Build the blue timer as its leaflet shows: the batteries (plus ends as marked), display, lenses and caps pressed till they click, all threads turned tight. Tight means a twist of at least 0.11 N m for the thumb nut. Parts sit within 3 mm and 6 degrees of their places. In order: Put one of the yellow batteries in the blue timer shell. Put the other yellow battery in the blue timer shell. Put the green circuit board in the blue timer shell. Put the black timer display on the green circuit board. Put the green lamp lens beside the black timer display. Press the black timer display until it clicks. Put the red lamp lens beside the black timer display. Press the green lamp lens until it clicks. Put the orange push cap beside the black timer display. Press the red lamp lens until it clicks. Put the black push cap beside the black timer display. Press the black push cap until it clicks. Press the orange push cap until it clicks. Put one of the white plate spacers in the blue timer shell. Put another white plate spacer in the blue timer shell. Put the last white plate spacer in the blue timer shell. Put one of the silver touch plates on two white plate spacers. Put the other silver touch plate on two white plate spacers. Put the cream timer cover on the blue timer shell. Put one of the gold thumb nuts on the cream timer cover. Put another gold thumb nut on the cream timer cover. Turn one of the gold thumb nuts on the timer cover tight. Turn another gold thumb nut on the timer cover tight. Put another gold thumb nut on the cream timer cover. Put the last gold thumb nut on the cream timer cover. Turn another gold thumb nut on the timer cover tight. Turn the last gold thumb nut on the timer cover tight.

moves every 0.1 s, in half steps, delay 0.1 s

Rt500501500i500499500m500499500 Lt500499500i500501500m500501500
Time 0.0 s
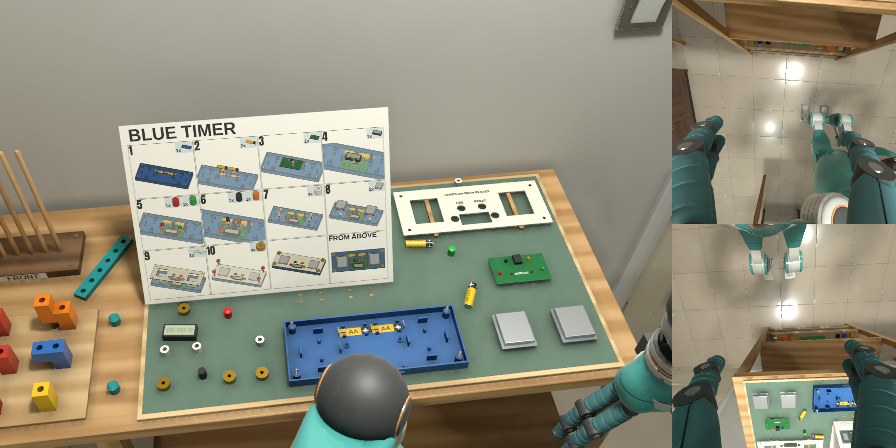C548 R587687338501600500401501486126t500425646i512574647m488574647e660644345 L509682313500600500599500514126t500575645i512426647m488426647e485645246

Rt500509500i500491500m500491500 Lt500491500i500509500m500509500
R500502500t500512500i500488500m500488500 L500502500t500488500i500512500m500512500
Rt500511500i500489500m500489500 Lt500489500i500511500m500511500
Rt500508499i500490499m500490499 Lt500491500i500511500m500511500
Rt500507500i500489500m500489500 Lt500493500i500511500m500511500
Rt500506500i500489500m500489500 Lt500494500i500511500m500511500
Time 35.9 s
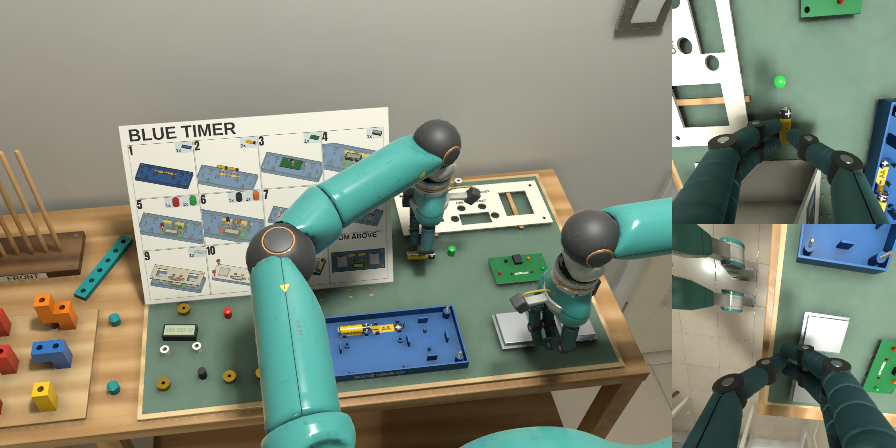C548 R584727394500600500469500595000t500495645i512504646m488504646e658661395 L541733447500600502502502400005t500512646i512490646m488490646e485683396

hold
hold
L502496499500496500500t500508500i500491500m500491500
L504492498498494501500
L502494499498496501500
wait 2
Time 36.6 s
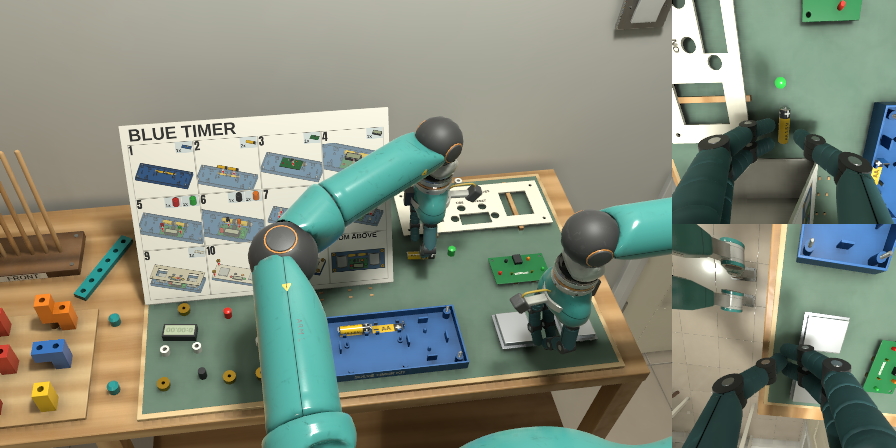C548 R584727394500600500469500595000t500495645i512504646m488504646e658661395 L541731446499600501505501400020t500519646i512482646m488482646e486682396

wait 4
L500508500
L502516499
L502522499
L500524500
L500524500
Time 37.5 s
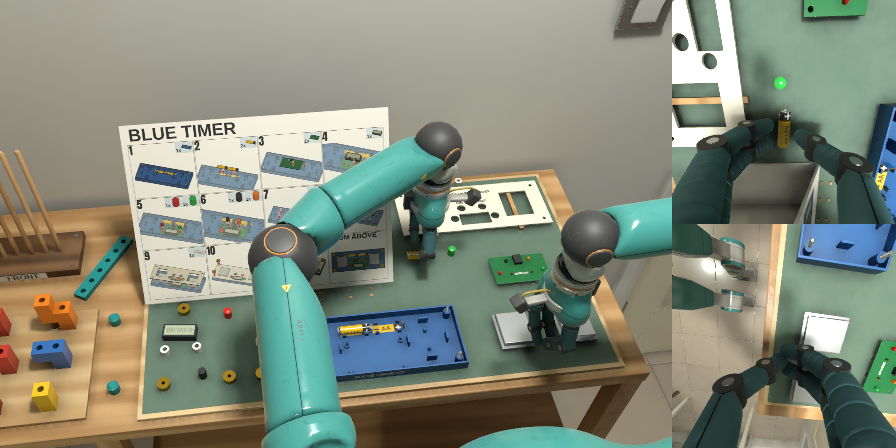C548 R584727394500600500469500595000t500495645i512504646m488504646e658661395 L541734446499600501505501400022t500520646i512481646m488481646e486684396

L500518500
L500510500
hold
hold
Lt500495500i500504500m500504500
L500500500
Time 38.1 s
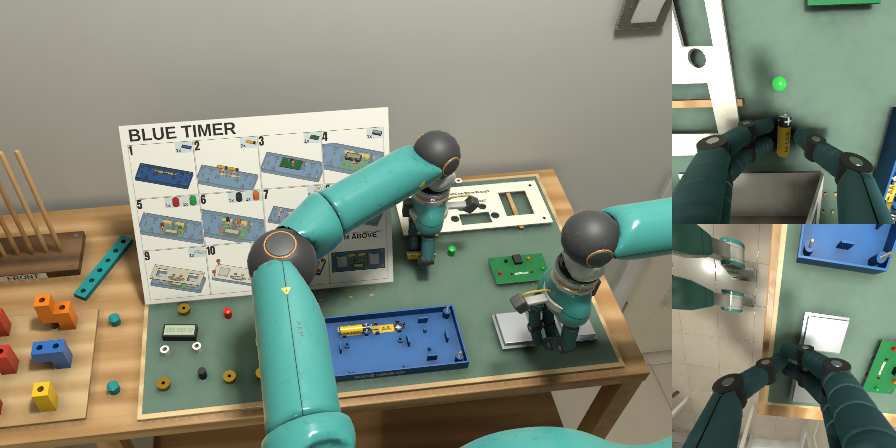C548 R584727394500600500469500595000t500495645i512504646m488504646e658661395 L541738447499600501505501400021t500519645i512481646m488481646e486686396

Lt500495500i500504500m500504500
Lt500495500i500504500m500505500
Lt500495500i500504500
Lt500495500i500504500m500505500
Lt500497499i500501500m500501500
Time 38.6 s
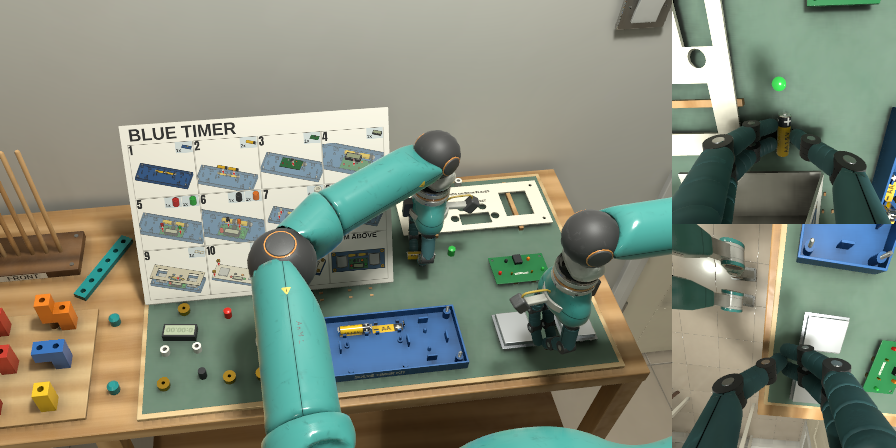C548 R584727394500600500469500595000t500495645i512504646m488504646e658661395 L541738446499600501505501400012t500515646i512485646m488485647e486686396

Lt500494497i500503498m500503498
Lt500491495i500506497m500506497
Lm500507497
Li500507498
Lt500492497
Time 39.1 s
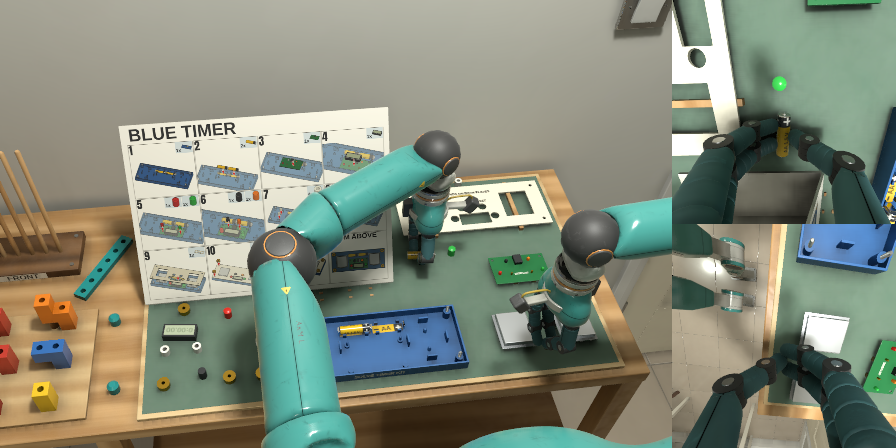C548 R584727394500600500469500595000t500495645i512504646m488504646e658661395 L541738447499600501505501400009t500513645i512486646m488486646e486686396

hold
hold
L500488500
L500472500502500499500
L498458496504498500500
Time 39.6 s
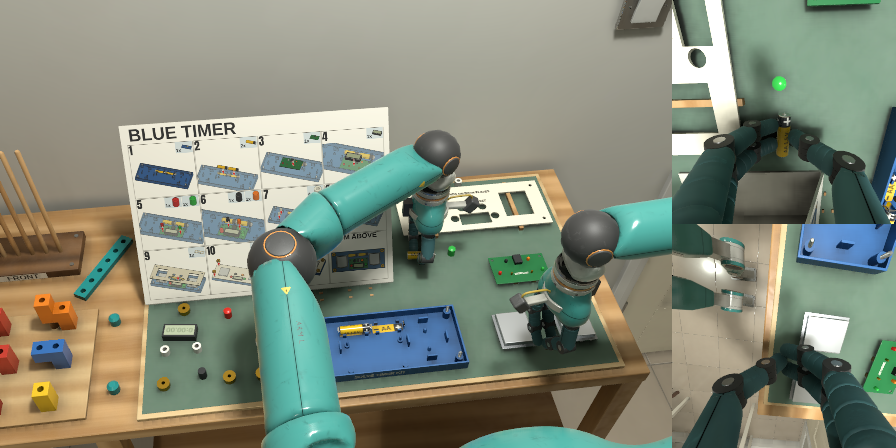C548 R584727394500600500469500595000t500495645i512504646m488504646e658661395 L541737447499600501505501400009t500513645i512486646m488486646e486685396

L497454488509498500500
L489462467512498501500
L478474444514496502500
L467488420517496503500
L461496403519496502500
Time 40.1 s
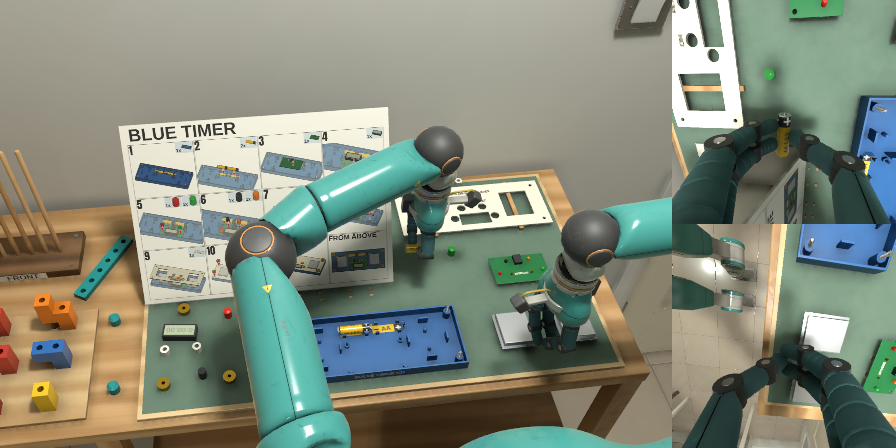C548 R584727394500600500469500595000t500495645i512504646m488504646e659661395 L538727440498599511507511401009t500513645i512486646m488486646e477680393

L459500393521496501500
L459500393521494501500
L464502409518496500500e446482459
L473506429513498500500
L484514457507498501500
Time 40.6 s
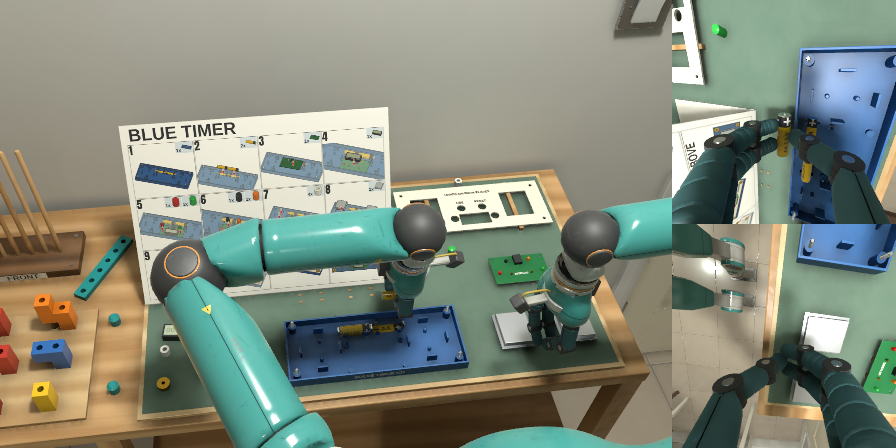C548 R584727394500600500469500595000t500495645i512504646m488504646e659661395 L527727414496595531511531406009t500513645i512486646m488486646e456676382

L493520479
L497516493
L499506498
hold
hold
